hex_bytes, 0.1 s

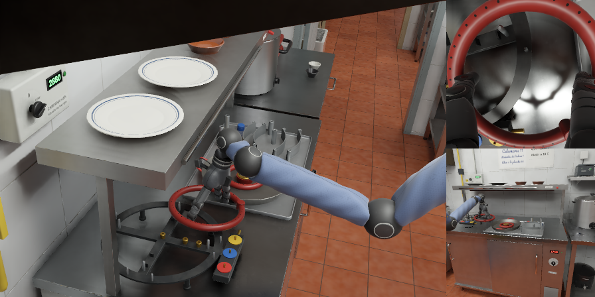R -3 998 1281, -23 97 -4, 53 16 83, 152, tips 0 -86 179, 15 104 173, -15 105 171. Base. Camera 1070, 3 51 86, 100 -5 0

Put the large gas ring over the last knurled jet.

8147FA7E57CF81780F000800800800800800800800800800800800800
